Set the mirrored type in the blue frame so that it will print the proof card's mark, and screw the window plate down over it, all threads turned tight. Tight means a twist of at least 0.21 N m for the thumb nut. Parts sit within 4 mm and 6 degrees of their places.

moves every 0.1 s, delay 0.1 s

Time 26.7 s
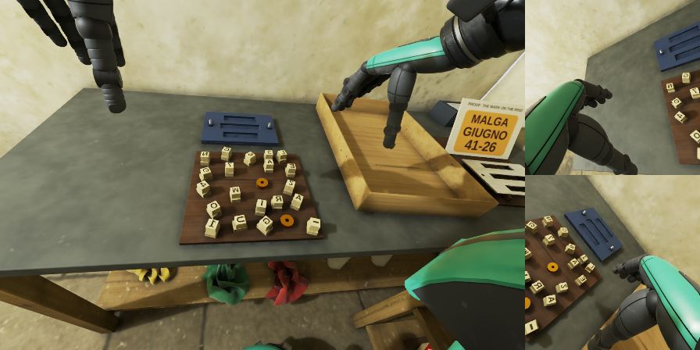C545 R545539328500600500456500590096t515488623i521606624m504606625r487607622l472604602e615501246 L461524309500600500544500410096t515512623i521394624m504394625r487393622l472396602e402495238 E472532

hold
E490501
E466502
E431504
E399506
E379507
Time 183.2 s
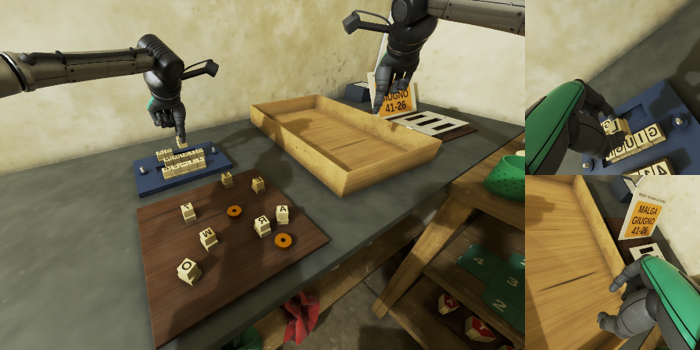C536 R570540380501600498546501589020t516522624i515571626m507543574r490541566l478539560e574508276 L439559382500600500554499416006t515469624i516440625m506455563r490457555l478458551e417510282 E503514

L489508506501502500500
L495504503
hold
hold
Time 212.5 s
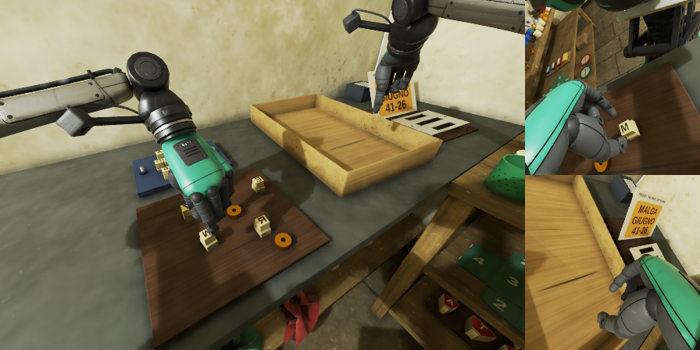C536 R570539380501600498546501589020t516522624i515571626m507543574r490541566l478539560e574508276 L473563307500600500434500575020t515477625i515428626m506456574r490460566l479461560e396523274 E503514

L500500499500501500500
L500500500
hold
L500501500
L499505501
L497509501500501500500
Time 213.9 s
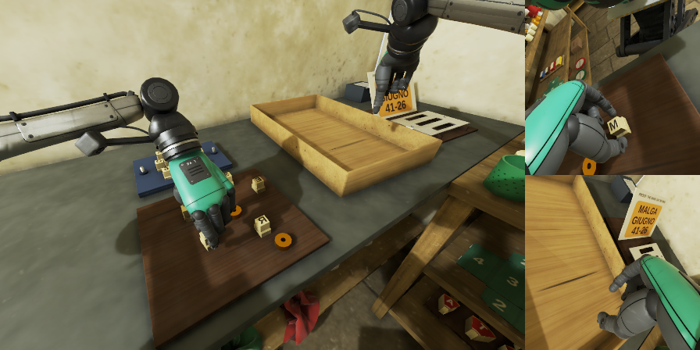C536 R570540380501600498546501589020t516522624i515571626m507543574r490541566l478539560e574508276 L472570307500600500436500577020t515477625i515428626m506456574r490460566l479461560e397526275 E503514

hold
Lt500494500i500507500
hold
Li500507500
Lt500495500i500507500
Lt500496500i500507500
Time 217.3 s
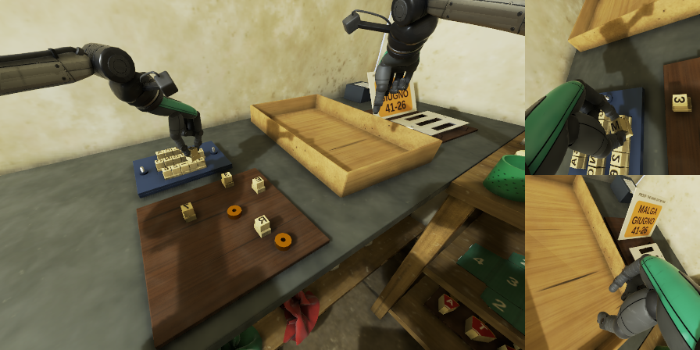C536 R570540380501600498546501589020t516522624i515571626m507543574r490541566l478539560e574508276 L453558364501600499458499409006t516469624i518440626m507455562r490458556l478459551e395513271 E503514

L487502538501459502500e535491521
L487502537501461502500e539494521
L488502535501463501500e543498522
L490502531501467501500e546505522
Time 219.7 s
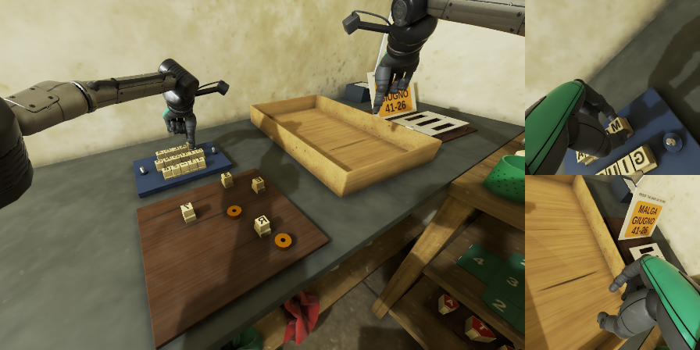C536 R570540380501600498546501589020t516522624i515571626m507543574r490541566l478539560e574508276 L442568391494600499547502412006t518469625i517440626m507455562r490457556l478459551e430518288 E503514

L501503499
L501504499
L500505500
L499504500
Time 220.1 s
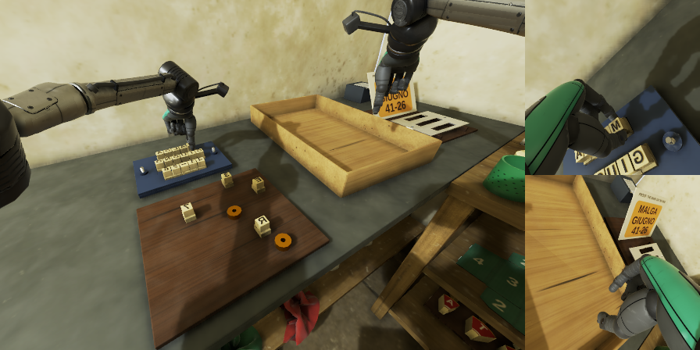C536 R570540380501600498546501589020t516522624i515571626m507543574r490541566l478539560e574508276 L442570391494600499547502412006t518469625i517440626m507455562r490457556l478459551e430518288 E503514

Lt500479492
hold
hold
hold
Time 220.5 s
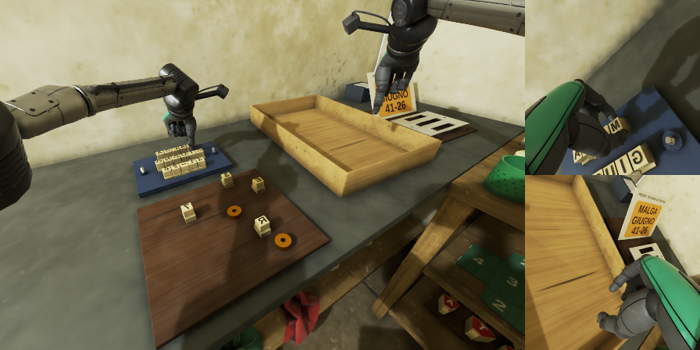C536 R570540380501600498546501589020t516522624i515571626m507543574r490541566l478539560e574508276 L442570391494600499547502412006t518469624i516440626m507455562r490457556l478459551e429519288 E503514

hold
E492500
E468500
E435500
Lt500480493 E401500
E379500
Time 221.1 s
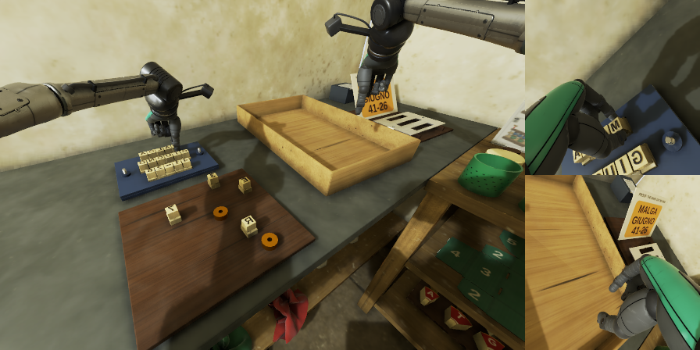C536 R556540386501600499538501593020t516522624i515571626m507543574r490541566l478539560e569508283 L428571386494600498554502416006t518469624i516440626m507455562r490457556l478459551e424519282 E497514

E373500
E387500
E418500
hold
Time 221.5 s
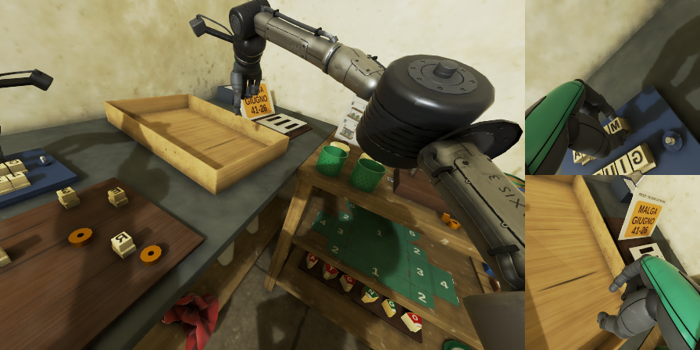C533 R479542395502600499492501600020t516522624i515571626m507543574r490541566l478539560e536510309 L364572338495600496586502449006t517469624i516440626m507455562r490457556l478459551e407520244 E469514

hold
hold
hold
hold
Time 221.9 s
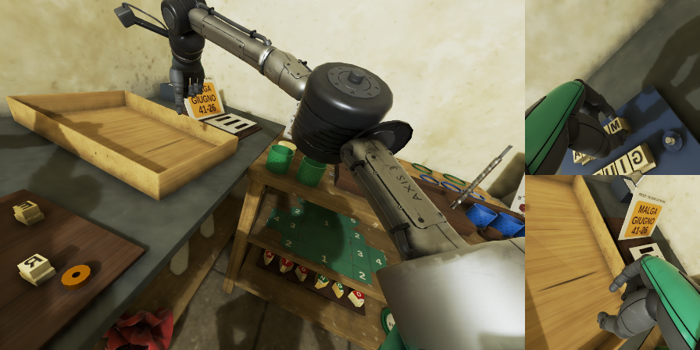C530 R453542390502600500477501597020t516522624i515571626m507543574r490541566l478539560e523511314 L348573316496600495593502463006t517469624i516440626m507455562r490457556l478459551e405521229 E460514

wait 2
Lt500490497i501511496
Lt500499500i500501500
Lt500501500i500499500
Lt500501500i500498500
Lt500502500i500498500
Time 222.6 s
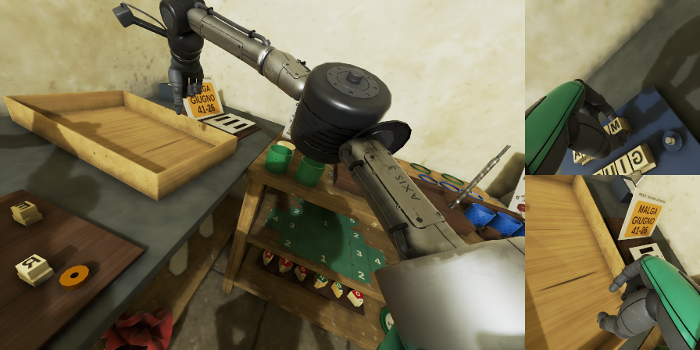C530 R452542390502600500477501597020t516522624i515571626m507543574r490541566l478539560e523511314 L348573316496600495593502463009t517471624i516438626m507455562r490457556l478459551e405521229 E460514

Lt500502500i500498500
Lt499509500i499491500m500501504r500501504l500501502
Lt498507500l500502505
Lt498504500i499494499m500500506r500502507
Lm500500506
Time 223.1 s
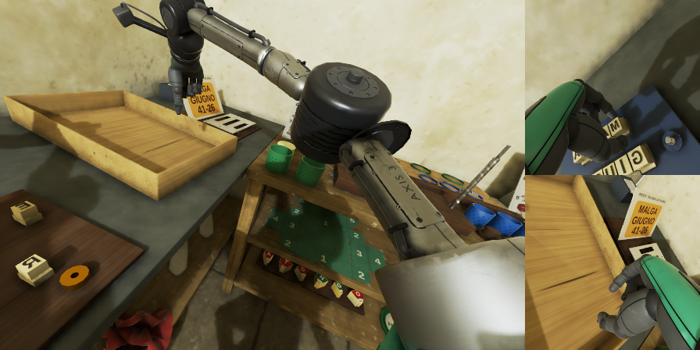C530 R452542390502600500477501597020t516522624i515571626m507543574r490541566l478539560e523511314 L348573316496600495593502463019t516477624i515431626m507456565r490458559l478460553e405521229 E460514

Lm500500506r500500503l501500502
Lm500501505r500500502
Lr500500502l501500502
L501499500l500500502
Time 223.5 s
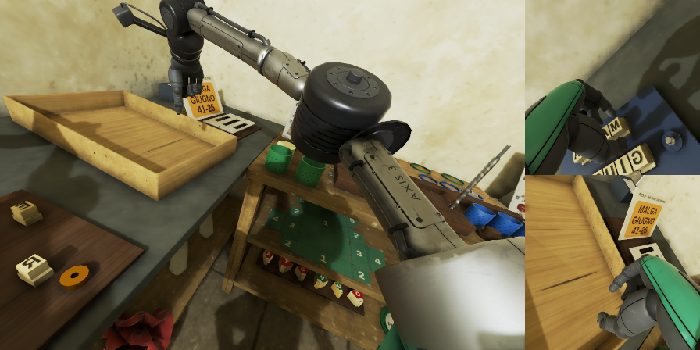C530 R452542390502600500477501597020t516522624i515571626m507543574r490541566l478539560e523511314 L348573316496600495593502463020t515478624i515429625m507456572r490459563l479461557e405521229 E460514

L501497500m500500501r500500502
L500495500r500501501l500500502
L500490500
L500483500
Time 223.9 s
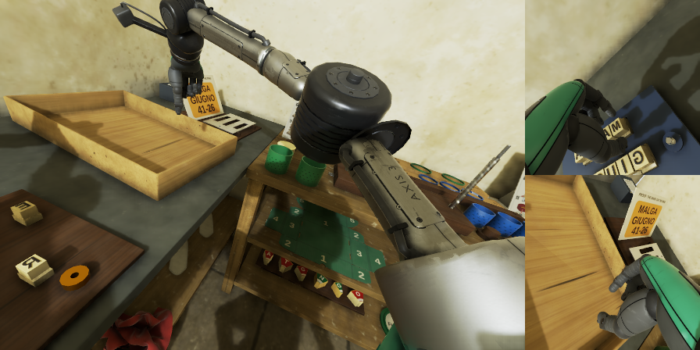C530 R452542390502600500477501597020t516522624i515571626m507543574r490541566l478539560e523511314 L348572316496600495593502463020t515478624i515429625m507457574r490460566l479461559e406521229 E460514

L502473498500502500500
L505465495500505500500e498480490
L510462489500510500500e491473475
L517464481500517499500e484471457
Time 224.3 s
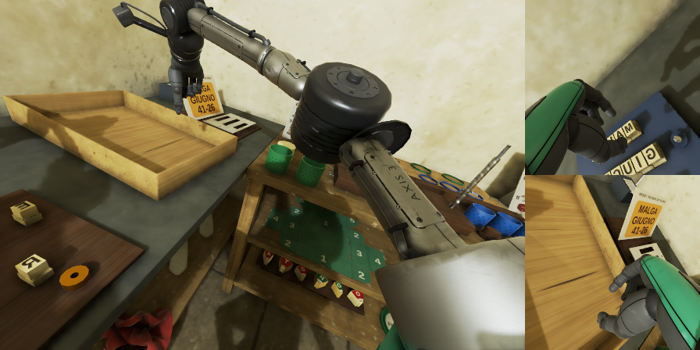C530 R452542390502600500477501597020t516522624i515571626m507543574r490541566l478539560e523510314 L349561315496600495591502459020t515478624i515429625m507457574r490460566l479461560e406517227 E460514

L525469471501525499500e476474441
L533475462501532498500e475483428
L540484454501536498500e477495423
L545491451501536498500e482506424
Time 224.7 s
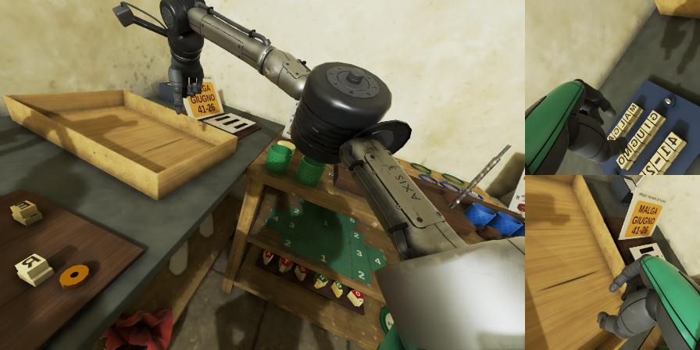C530 R452542390502600499477501597020t516522624i515571626m507543574r490541566l478539560e523510314 L360549302495600498571502429020t515478624i515429625m507457574r490460566l479461560e398506206 E460514

L547497449500533497500e488514430
L548499448500529497500e492522438
L546500449500524497500e496527445
L544500451499519497500
